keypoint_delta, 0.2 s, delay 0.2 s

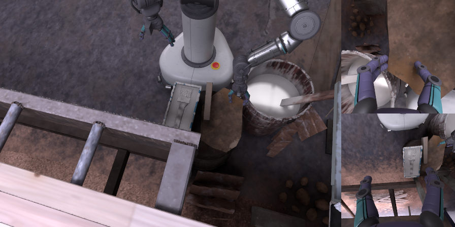R -97 568 462, 0 100 0, 97 0 -26, 83, tips 0 -50 96, 8 49 97, -8 49 97. L 194 896 388, 6 89 -44, -95 19 26, 43, tips 0 33 97, 8 -21 97, -8 -21 97. Camera 1320, -9 93 36, 100 10 0

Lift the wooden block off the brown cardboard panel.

R500500500 L498460494499497508446519526t500487497i500505498m500505498
